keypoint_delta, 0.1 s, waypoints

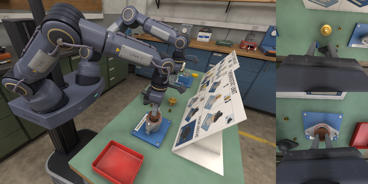R 99 384 446, 0 100 0, -36 0 -93, 19. L 224 351 676, 0 100 0, -49 0 -87, 40. Camera 493, 3 54 84, 100 -6 0

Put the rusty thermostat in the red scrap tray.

R494465491494500484507500519 L510529478501500499500500499
